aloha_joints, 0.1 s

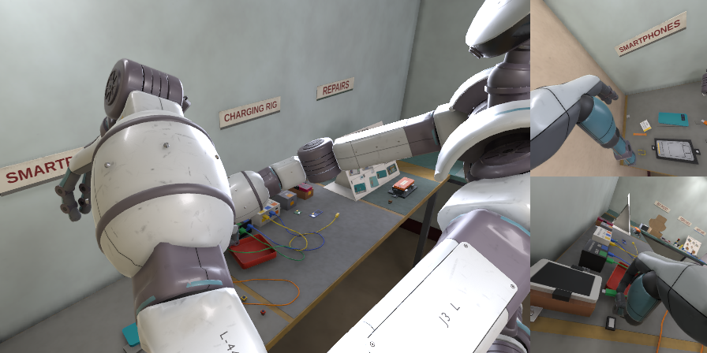R joints 75 4 -93 49 57 -115 167, 722 -80 39, 3 -21 -98, -46 -87 17, 0, tips 24 48 134, 28 66 136, 9 55 79. L joints 68 70 -36 117 63 -91 45, 621 414 488, -1 0 -100, -99 -17 1, 119, tips 22 14 152, 30 -130 154, 6 -130 154. Torso joints 558. Base. Camera 137 771 825, 41 -80 -44, -89 -46 0
[1.182, 1.221, -0.626, 2.034, 1.105, -1.586, 0.782, 1.00, 0.022, 0.014, 0.152, 0.030, -0.130, 0.154, 0.006, -0.130, 0.154, 1.310, 0.071, -1.627, 0.858, 0.990, -2.008, 2.921, 0.00, 0.024, 0.048, 0.134, 0.028, 0.066, 0.136, 0.009, 0.055, 0.079, 0.558, 0.000, 0.000, 0.000]

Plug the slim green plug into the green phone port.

[1.182, 1.222, -0.625, 2.034, 1.106, -1.586, 0.781, 1.00, 0.022, 0.014, 0.152, 0.030, -0.130, 0.154, 0.006, -0.130, 0.154, 1.322, 0.039, -1.668, 0.805, 1.019, -2.014, 2.936, 0.00, 0.025, 0.053, 0.131, 0.028, 0.061, 0.133, 0.009, 0.055, 0.079, 0.557, 0.000, 0.000, 0.000]
